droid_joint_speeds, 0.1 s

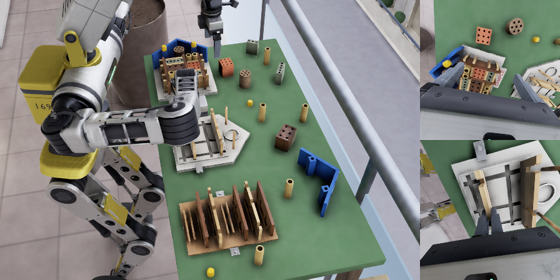R joints 105 8 -109 111 -82 69 -8, 316 27 67, 0 0 -100, 96 29 0, 7. L joints -18 117 19 117 -67 77 -126, 360 343 172, 1 0 -100, 35 -94 1, 110. Torso joints 391. Base. Camera 487 -951 1112, -7 67 -74, 100 9 -2

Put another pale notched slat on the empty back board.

[-0.02, -0.03, -0.01, -0.02, -0.01, -0.01, 0.02, 1.00, 0.01, -0.01, -0.01, 0.00, 0.00, 0.00, 0.00, 0.00, 0.000, 0.000, 0.000, 0.00]
